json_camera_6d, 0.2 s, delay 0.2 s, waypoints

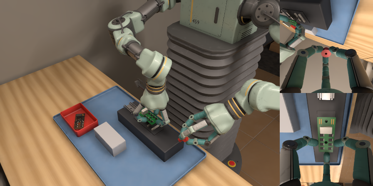R 49 98 881, 0 75 67, 99 -11 13, 40, tips 0 -31 133, 25 14 133, -19 12 130. L 142 134 741, -76 54 36, 61 78 10, 21, tips 0 17 146, 16 -9 146, -16 -12 146. Base. Camera 725, -4 -78 -62
{"right": {"position": [0.049, 0.098, 0.881], "rotation": [-0.166, -0.657, 0.735, 0.986, -0.107, 0.127], "gripper": 0.040, "thumb": [0.000, -0.031, 0.133], "index": [0.025, 0.014, 0.133], "middle": [-0.019, 0.012, 0.130]}, "left": {"position": [0.142, 0.134, 0.741], "rotation": [0.228, -0.300, 0.926, 0.613, 0.784, 0.103], "gripper": 0.021, "thumb": [0.000, 0.017, 0.146], "index": [0.016, -0.009, 0.146], "middle": [-0.016, -0.012, 0.146]}, "base": [0.000, 0.000, 0.000]}

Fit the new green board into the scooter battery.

{"right": {"position": [0.050, 0.114, 0.896], "rotation": [-0.172, -0.670, 0.722, 0.984, -0.080, 0.161], "gripper": 0.025, "thumb": [0.000, -0.013, 0.123], "index": [0.005, -0.003, 0.116], "middle": [-0.007, 0.005, 0.123]}, "left": {"position": [0.142, 0.134, 0.741], "rotation": [0.228, -0.300, 0.926, 0.613, 0.784, 0.103], "gripper": 0.006, "thumb": [0.001, 0.011, 0.144], "index": [0.003, -0.006, 0.141], "middle": [-0.001, -0.005, 0.138]}, "base": [0.000, 0.000, 0.000]}
